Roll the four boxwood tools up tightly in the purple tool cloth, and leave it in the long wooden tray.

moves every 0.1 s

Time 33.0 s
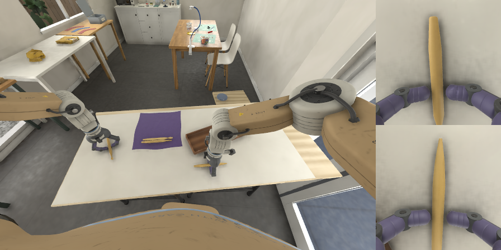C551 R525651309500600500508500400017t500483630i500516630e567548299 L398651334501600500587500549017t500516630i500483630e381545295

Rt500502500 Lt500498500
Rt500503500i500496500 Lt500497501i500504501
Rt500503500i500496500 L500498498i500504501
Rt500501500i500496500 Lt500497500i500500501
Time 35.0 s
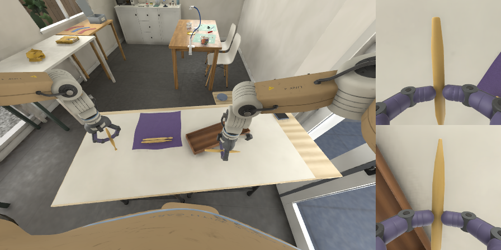C551 R539633320500600501492501400008t500487629i500511630e581535298 L407633336500600500577500563007t500513630i500490630e383536297

R542502531500514500500 L534497507500482500500
R541505530500513500500 L535497507500482500500
R539507528500512499500 L535498508500482500500
R533507523501511499500 L535499508500481500500t500495497i500507497
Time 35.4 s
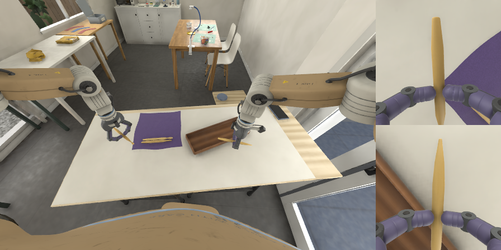C551 R556635333500600499473499404008t500487629i500511630e587537297 L422633340500600500558500582007t500513630i500490630e392538303

R524505516501508500500 L535499508500482500500
R513502508 L536500507500481500500
L534502507501482500500e532503514
R500499498501500499500 L534503508501482500500e534504512
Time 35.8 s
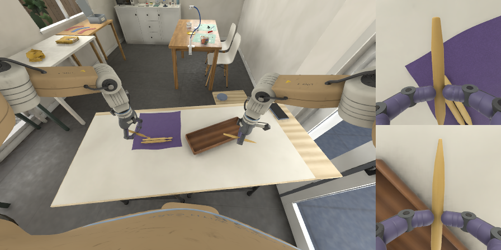C551 R562637337499600500466500406008t500487629i500511630e587539297 L436634344500600499533501594007t500513630i500490630e403540309

L534503508500482500500e536510511
L534504507500482500500e537512510
L534504508501482500500
L532506507501483500500
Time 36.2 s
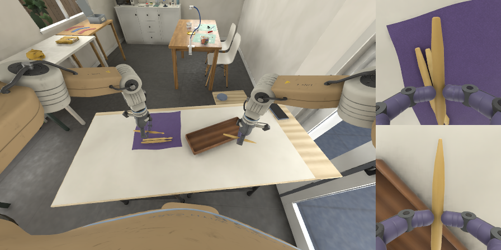C551 R562637337500600501466501406008t500487629i500511630e587539297 L450636348500600499508501600007t500513630i500490630e417544312

L527510506501485500500
L517517503501491500500
L506520500
L500520498
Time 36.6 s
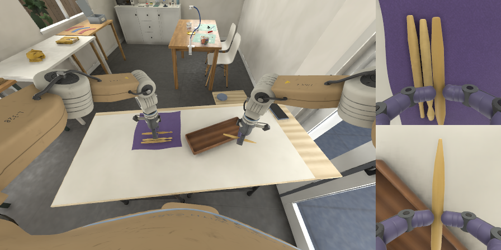C551 R562637337500600501466501406008t500487629i500511630e587539297 L458643350500600500493500600007t500513630i500490630e428549312

L499516498
L500508498
L500502498
hold
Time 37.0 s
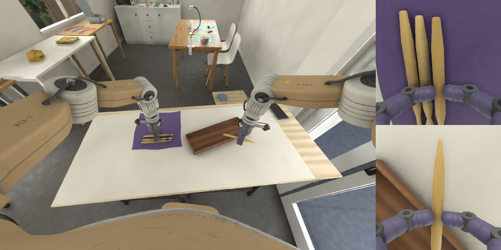C551 R562637337500600501466501406008t500487629i500511630e587539297 L458648350500600500494500600007t500513630i500490630e429553312

hold
R502498506 Lt500496497i500505498
R504498512499500501500 L499498498t500499499i500502499
R503499509 Lt500501500i500499500
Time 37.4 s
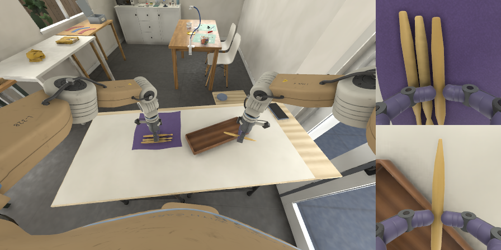C551 R563637341499600500466499406008t500487629i500511630e585540297 L458648350500600500494500600007t500513630i500490630e429553312

Lt500503500i500497500
Lt500505500i500494500
L499497498t500508500i500490500
L499491498t500506500
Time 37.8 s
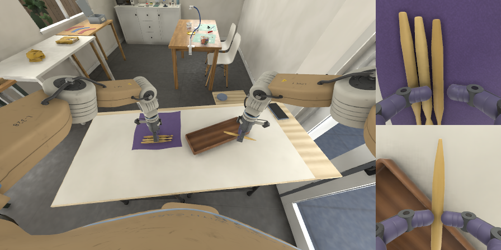C551 R563637341499600500466499406008t500487629i500511630e584540298 L458648350500600500494500600020t500520630i500483630e429552312

L500482498i500494501
L500473497
R500498498 L499467495e494478504
L498474488e491480503
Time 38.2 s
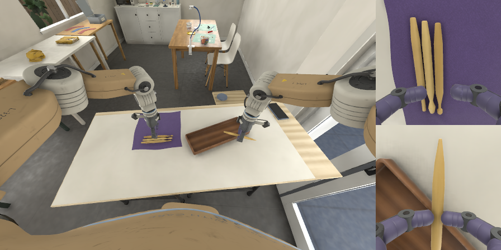C551 R563637341499600500466499406008t500487629i500511630e584540297 L458637349500600501494499600026t500522630i500479631e425546313

L498485482e489488501
L499494486
L499497494
hold
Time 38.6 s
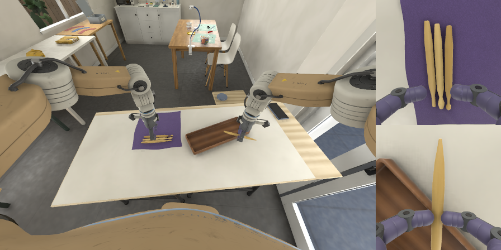C551 R563637341499600500466499406008t500487629i500511630e584540298 L458634345500600500493500600026t500522630i500479631e421542313

hold
L500499498 B500501501
B499509510
B496523526
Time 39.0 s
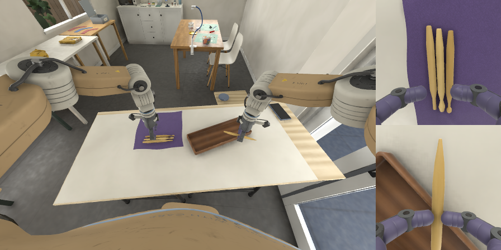C551 R562637341499600500466499406008t500487629i500511630e584540297 L457634345499600500494500600026t500522630i500479631e421542313

B493535539
B491540545
B493535540
B496523526
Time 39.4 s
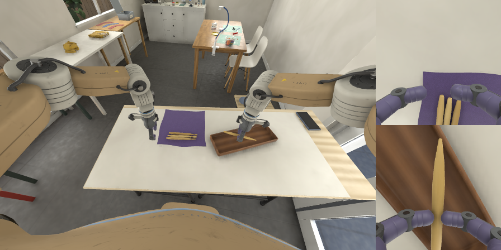C551 R564637341500600500466500406008t500487629i500511630e589540297 L458635345501600500494500600026t500522630i500479631e425542314

B499513514
B501515517
B503529532
B504543548
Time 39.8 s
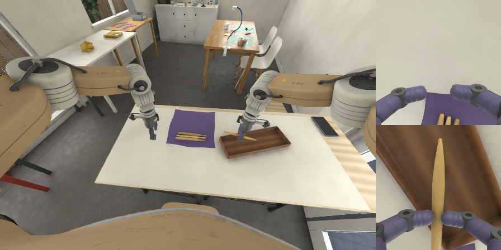C551 R561638342498600500466499406008t500487629i500511630e580540298 L456634345499600500494500600026t500522630i500479631e417542313

B504552558
B504555561
B504552557
B504542547
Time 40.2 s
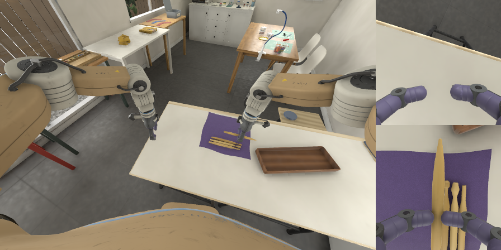C552 R563637341500600499466499406008t500487629i500511630e586540297 L458635345500600500494500600026t500522630i500479631e423542312

B503528532
hold
hold
R502500498
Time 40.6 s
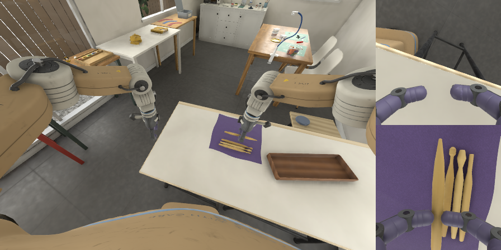C551 R564637341499600500466499406008t500487629i500511630e586540297 L459634345500600500494500600026t500522630i500479631e423542313

R497506499
R493513501
R495516501501499499500
R497517499
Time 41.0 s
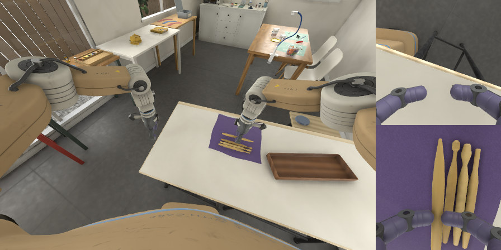C551 R562642342500600500467499406008t500487629i500511630e581544298 L458635345500600500494500600026t500522630i500479631e421542313

R499515499
R500512498
R501506498
hold
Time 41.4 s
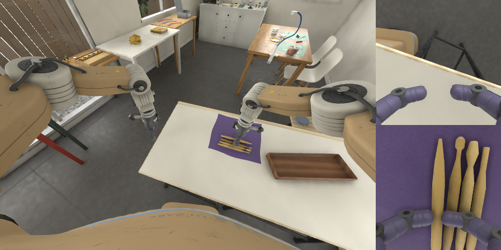C551 R562648342500600500467500406008t500487629i500511630e579548298 L458634345500600500494500600026t500522630i500479631e421542313

hold
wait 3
R499498498
hold
hold
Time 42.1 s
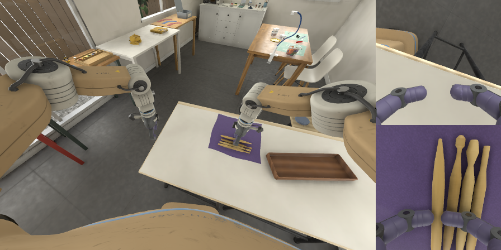C551 R561648342500600500467500406008t500487629i500511630e579548298 L458634345500600500494500600026t500522630i500479631e421542313

hold
Rt500502499i500496498
Rt500499500i500499500
Rt500498500i500502500
Rt500496500i500505500
Rt500493500i500510500
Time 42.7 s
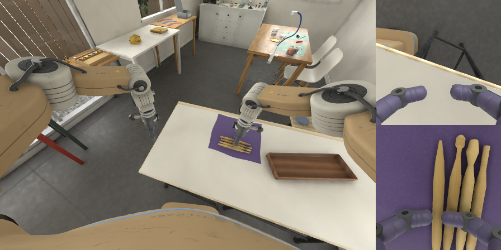C551 R561648342500600500467500406011t500485629i500512630e579548298 L458634345500600500494500600026t500522630i500479631e421542313

hold
Ri500506501
hold
hold
Rt500500501i500501500
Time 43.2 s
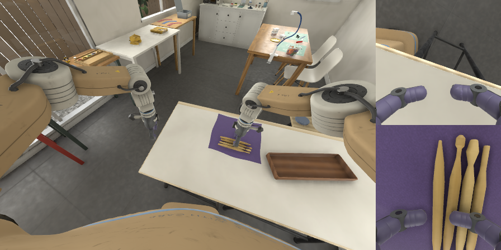C551 R561648342500600500467500406025t500479629i500520631e579548298 L458634345500600500494500600026t500522630i500479631e421542313

hold
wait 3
R500495498
R500489498
R500482498
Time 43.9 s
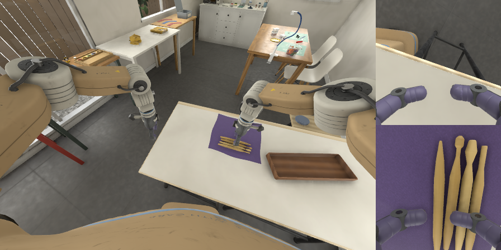C551 R561645342500600500467500406026t500479630i500521631e579547298 L458634345500600500494500600026t500522630i500479631e421542313

R501476497
R501474498
R500477497
R500483497
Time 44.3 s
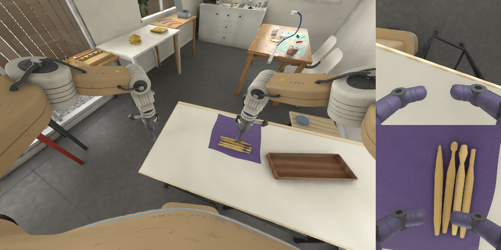C551 R561637342500600501467501406026t500479630i500521631e582540298 L458634345500600500494500600026t500522630i500479631e421542313

R500491498
hold
hold
hold
Lt500502502i500498502
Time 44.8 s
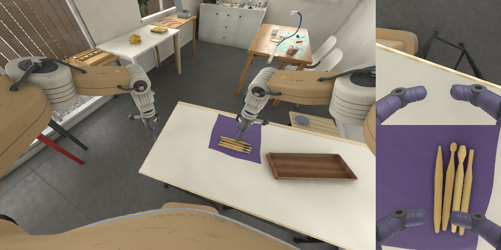C551 R561635342500600500467500406026t500479630i500521631e583539298 L458634345500600500494500600026t500522630i500479631e421542313

Lt500512511i500487511
R500498498 Lt500531517i500468517
Lt500544514i500459514
Lt500539506i500463506
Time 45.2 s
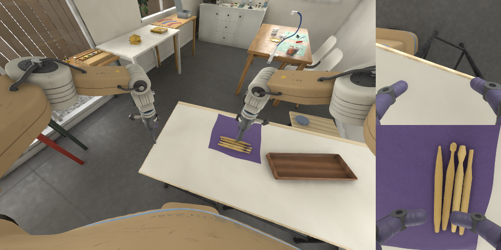C551 R561635342500600500467500406026t500479630i500521631e583539298 L458634345500600500494500600096t500558648i500445648e421542313

Lt500525499i500474499
hold
hold
hold
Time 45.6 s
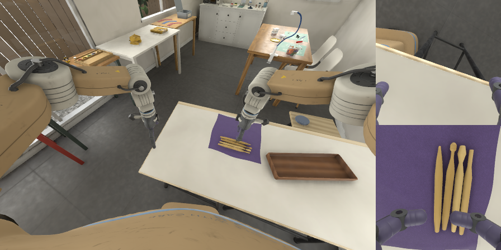C551 R561635342500600500467500406026t500479630i500521631e583539298 L458634345500600500494500600126t500575646i500427646e421542313

Rt500498502i500502502
Rt500487511i500513511
Rt500468517i500532517
Rt500459514i500541514
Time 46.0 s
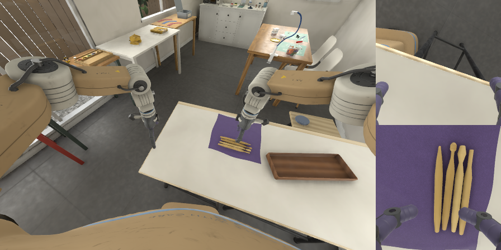C551 R561635342500600500467500406065t500458645i500540645e583539298 L458634345500600500494500600126t500575646i500426646e421542313

Rt500463506i500537507
Rt500475499i500526500
hold
hold
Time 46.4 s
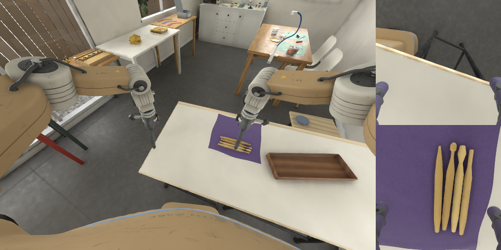C551 R561635342500600500467500406126t500427646i500573647e583539298 L458634345500600500494500600126t500575646i500426646e421542313

hold
R495499495500508500500t500512500i500488500 L505499496500492500500t500488500i500512500
R490499493500515500500t500513500 L510499494500484500500t500487500
R488500492500518500500t500512499 L513500493500481500500t500488500i500512500e512501501
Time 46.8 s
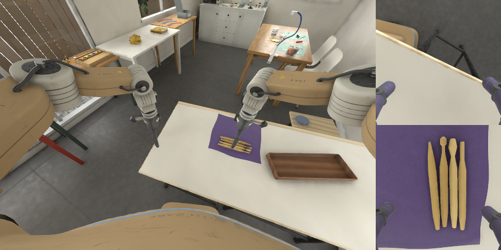C551 R559635341500600500454500411109t500437647i500563647e583539298 L460635344500600500479500598110t500564646i500437647e422543313

R488500492500518500500t500507499i500491499 L513499494500481500500t500492500i500511500e512499500
R488500491500518500500t500505500i500490500 L513499494500481500500t500494500i500512500e513498500
R488499492500518500500t500505500i500489499 L512500493500482500500t500495500i500512500e513499501
R488500492500518500500t500506500i500489500 L512500493500481500500t500495500i500511500e511502500
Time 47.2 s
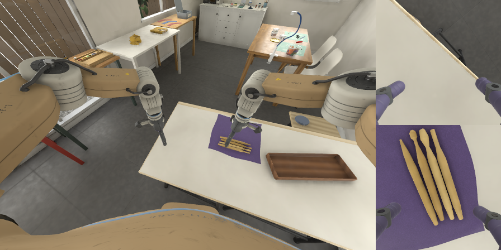C551 R553635338500600500432500427091t500444646i500552647e581541298 L466635342500600500453500588090t500556646i500450647e426542313

R488500491500518500500t500507500i500489500 L512500493500481500500t500493500i500512500e510503499
R488499492500518501500t500507500i500488500 L512499494500481500500t500492500i500512500e511503499
R489499492500518500500t500507500i500488500 L512499494500481500500t500492500i500512500e512500499
R488500492500518500500t500508500i500488500 L513500493500482500500t500492500i500512500e512502499
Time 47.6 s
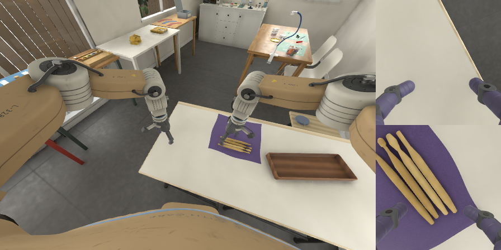C551 R548636336500600500415500447070t500453646i500539647e580543298 L471636340500600500430500572067t500547646i500463647e430543313

R488500492500518500500t500508500i500488500e491502501 L512500493500482500500t500492500i500512500e512503500
R488499492500518500500t500508500i500488500e491498501 L513500493500481499500t500492500i500511500e512501500
R488499492500518500500t500510500i500495500e491499501 L512499494500481499500t500490500i500505500e512498500
R488500492500518500500t500512500i500495500 L512499494500481500500t500488500i500505500e513502499
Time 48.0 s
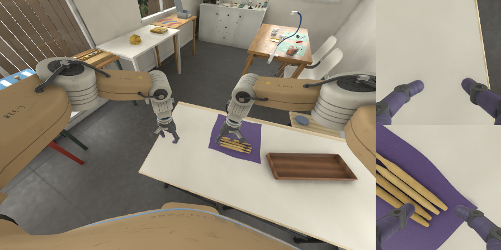C551 R543636333500600500404500472048t500463646i500528647e578543299 L476636338500600500413500550046t500536646i500474647e434543313

R488500492500518501500t500512500i500496500 L512500494500481500500t500488500
R488499492500518501500t500501500i500497500e492500502 L512500493500481500500t500499499i500504499
R488499493500518500500t500503499i500491498e490498501 L512499493500481500500t500496499i500508498e513500498
R488499493500518500500t500504500i500499500e489499501 L512499494500481500500i500502499e515499499
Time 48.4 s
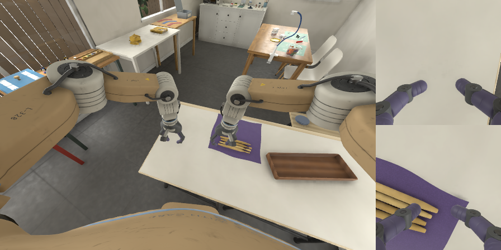C551 R538636330500600500400500498036t500470646i500522646e575544299 L482636335500600500403500524033t500529646i500479646e438544312

R489499492500517500500t500505499i500496499e491500501 L512499495500483500500t500492499i500505499
R493499494500511500500t500507499i500493498e493500501 L507500495500489500500t500491499i500508498
Rt500502500i500502500 L502499497t500500501i500498500
Lt500501501i500494501
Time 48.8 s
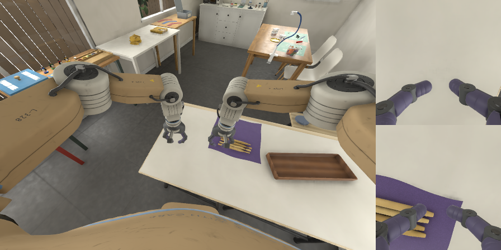C551 R536637329500600500401500511025t500477645i500518645e573543299 L484637335500600500401500510021t500522645i500484645e441545312

Rt500499501 Li500492502
R500499499i500503501
hold
hold
L498499499
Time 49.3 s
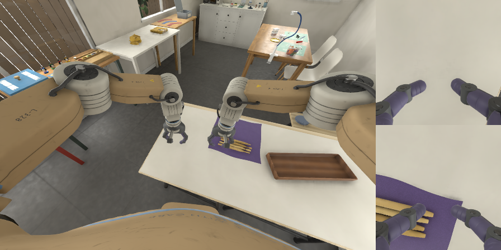C551 R536637329500600500401500511032t500476646i500524647e573543299 L484637335500600500401500511031t500524646i500476646e441545312

hold
hold
hold
B500497496
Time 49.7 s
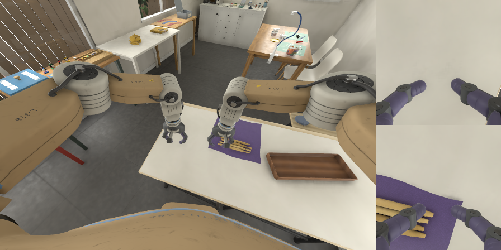C551 R536637329500600500401500511032t500476646i500524647e573543299 L484637335500600500401500511031t500524646i500476646e441545312

B500489482
L501498498 B500478464
B500469450
B500463442
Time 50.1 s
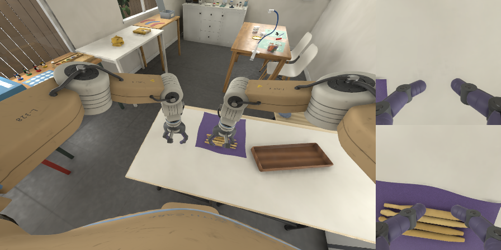C551 R537637329500600500401500511032t500476646i500524647e576543299 L485637334500600500401500511031t500524646i500476646e443545312

B499464443
B499471454
B500481469
hold
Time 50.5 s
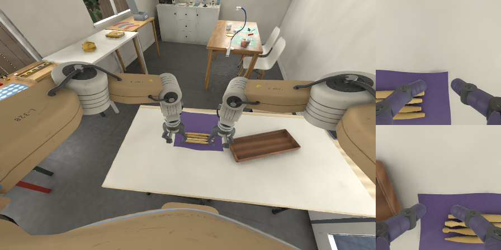C551 R534637329499600500401499511032t500476646i500524647e571543300 L483637335500600500401500511031t500524646i500476646e438545312

hold
hold
hold
hold
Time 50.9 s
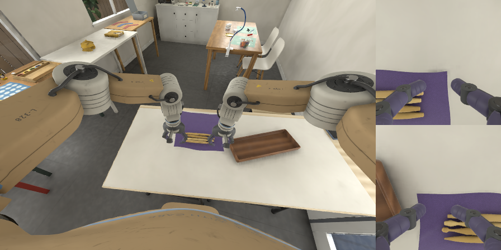C551 R536637329500600500401500511032t500476646i500524647e574543299 L484637335500600500401500511031t500524646i500476646e441545312

hold
hold
hold
R500507499500499500500 L505507501500501500500
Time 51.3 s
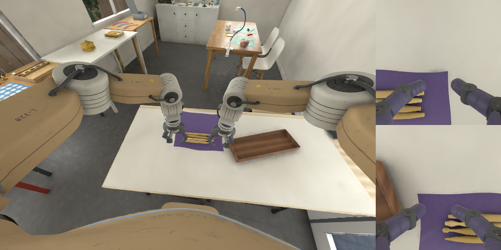C551 R536637329500600500401500511032t500476646i500524647e573543299 L484637335500600500401500511031t500524646i500476646e441545312

R501516500 L511515502
R502520500 L511519501
R501517499 L506517501501501500500
R500513499 L502514499
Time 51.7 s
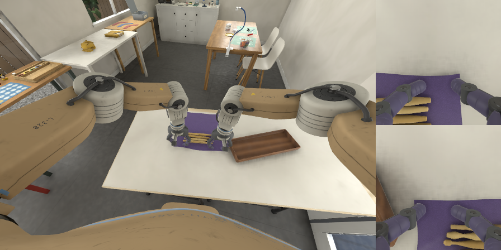C551 R536645329500600500400500510032t500476646i500524647e571548299 L488645336500600500401500513031t500524646i500476646e448550310

R500508499 L499508498
L499503498
R500501498
L499501499
hold
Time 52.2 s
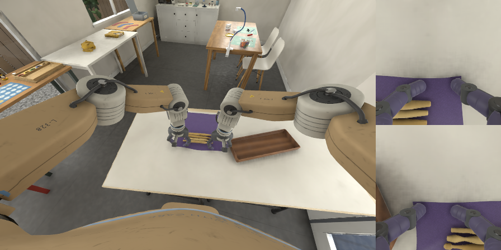C551 R536646330500600500400500510032t500475646i500524646e571550299 L488646336500600500401500513031t500524646i500476646e449551310

hold
Rt500505500i500496500 Lt500495500i500504500
R499501498 L500501498
R498500499 L502500498
R497500499t500504500i500496500 L502500498t500496500i500504500
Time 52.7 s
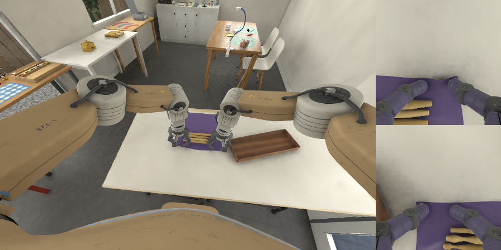C551 R536646330500600500400500510026t500479646i500522646e571550299 L488646336500600500401500513026t500520646i500478646e449551309

R497501498t500504500i500496500 L502500498t500496500i500504500
R497501498t500504500i500496500 L502500498t500496500i500504500
R497500498t500504500i500502500 L502500497t500496500
R497500498t500504501 L503500497t500496501i500504501
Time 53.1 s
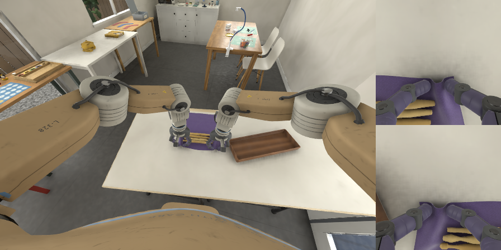C551 R534646330500600500400500510017t500484646i500518646e569550299 L490646336500600500401500512016t500516646i500483646e451551309

R496500498t500504501 L503501497t500496501
R496501498t500504501i500502501 L503500497t500496501i500498501
R496501498t500505500 L502501497t500495500
Rt500505500 L501501498t500495500
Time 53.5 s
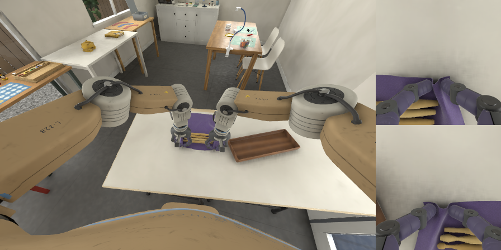C551 R533646330500600500400500510014t500490646i500521646e568550299 L491646336500600500401499512009t500510646i500485646e452552309

Rt500505500i500501500 Lt500495500
R499500498t500504500 L500500498t500496500
Rt500504500 Lt500496500
Rt500504500 Lt500496500
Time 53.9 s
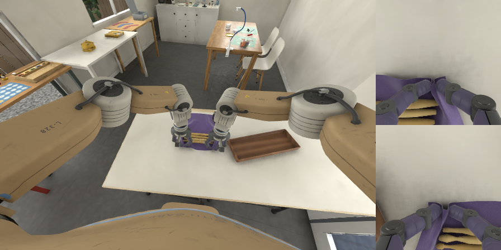C551 R533646330500600500400500510008t500496646i500520646e568550299 L491646336500600500401500512004t500504646i500484646e452552308

Rt500504501 Lt500499499i500503499
Rt500504498i500492498 Lt500493497i500513496
Rt500509495i500482494 Lt500488493i500521491
Rt500513492i500475490 Lt500486492i500522490
